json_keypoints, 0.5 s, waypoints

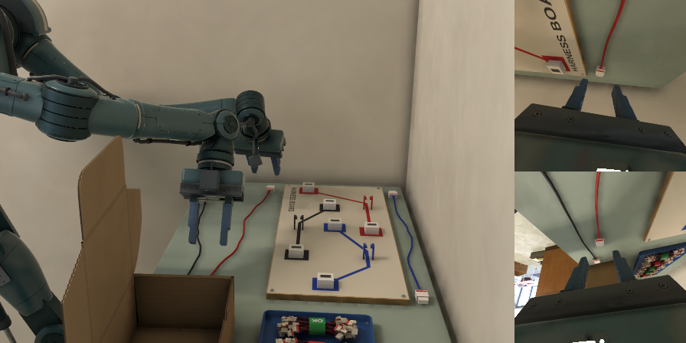R 552 -133 857, -2 -56 -83, 100 -2 -1, 45. L 616 295 851, 11 56 -82, -98 20 1, 45. Base. Camera 750 -1203 1335, -10 95 -31, 99 10 0
{"right": {"points": [553.9, -65.8, 955.8, 519.6, -132.8, 856.9, 584.2, -133.8, 856.3]}, "left": {"points": [603.1, 227.6, 949.8, 584.3, 301.4, 851.5, 647.9, 288.4, 851.0]}, "base": [0.0, 0.0, 0.000]}

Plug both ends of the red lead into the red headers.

{"right": {"points": [562.7, -75.5, 927.9, 526.4, -139.1, 828.9, 580.7, -145.7, 828.4]}, "left": {"points": [596.9, 239.7, 924.3, 589.6, 314.2, 826.0, 645.5, 295.9, 825.6]}, "base": [0.0, 0.1, 0.000]}
